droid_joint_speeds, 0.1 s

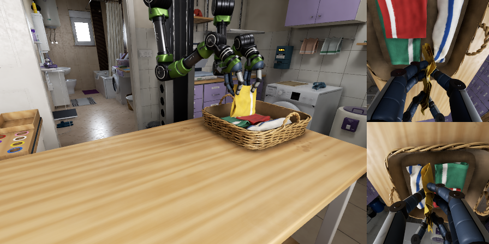R joints -18 2 121 -6 -72 -159, 529 -68 1087, 17 19 -97, -99 0 -17, 0, tips 0 -7 147, 12 6 148, -12 6 149. L joints -24 4 118 -12 -72 -155, 530 34 1087, 17 -16 -97, 98 -1 18, 0, tips 0 7 147, 12 -7 148, -12 -9 148. Torso joints 773. Base. Camera 1115 -705 1263, -79 49 -36, 53 85 0

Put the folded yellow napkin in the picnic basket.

[0.03, -0.04, -0.20, 0.02, 0.24, 0.00, 1.00, 0.000, 0.000, 0.000, 0.000, 0.000, 0.000, 0.000, 0.000, 0.000, -0.02, -0.03, -0.19, -0.03, 0.22, 0.07, 1.00, 0.000, 0.000, 0.000, 0.000, 0.000, 0.000, 0.000, 0.000, 0.000, 0.000, 0.000, 0.000, 0.00]
